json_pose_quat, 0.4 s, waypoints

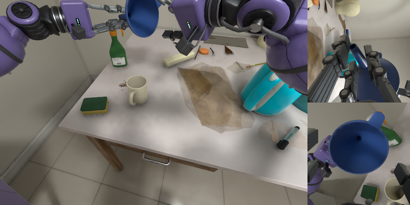R 608 122 320, 49 83 -26, 32 -45 -84, 128. L 668 230 287, 62 -78 -8, 15 2 99, 20. Head 14 50. Camera 220 19 438, 62 16 -77, 25 -97 0
{"right": {"position": [0.608, 0.122, 0.320], "rotation": [0.527, -0.793, 0.002, -0.306], "gripper": 0.128}, "left": {"position": [0.668, 0.230, 0.287], "rotation": [0.655, 0.677, 0.284, 0.181], "gripper": 0.020}, "head": [0.249, 0.872]}

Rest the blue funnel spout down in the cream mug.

{"right": {"position": [0.628, 0.159, 0.308], "rotation": [0.524, -0.792, 0.007, -0.312]}, "left": {"position": [0.668, 0.231, 0.286], "gripper": 0.000}, "head": [0.249, 0.870]}
